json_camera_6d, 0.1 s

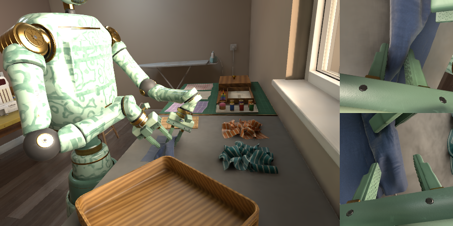R -26 112 877, 64 65 40, 77 -55 -32, 52. L 7 126 951, -39 91 12, -92 -40 0, 25. Base. Camera 454, -8 -94 -33
{"right": {"position": [-0.026, 0.112, 0.877], "rotation": [-0.013, -0.519, 0.855, 0.767, -0.554, -0.325], "gripper": 0.052}, "left": {"position": [0.007, 0.126, 0.951], "rotation": [-0.049, 0.104, -0.993, -0.918, -0.398, 0.004], "gripper": 0.025}, "base": [0.000, 0.000, 0.000]}

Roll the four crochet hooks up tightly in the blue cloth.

{"right": {"position": [-0.029, 0.109, 0.869], "rotation": [0.013, -0.537, 0.844, 0.837, -0.456, -0.303], "gripper": 0.052}, "left": {"position": [0.006, 0.127, 0.951], "rotation": [-0.077, 0.092, -0.993, -0.951, -0.305, 0.046], "gripper": 0.024}, "base": [0.000, 0.000, 0.000]}
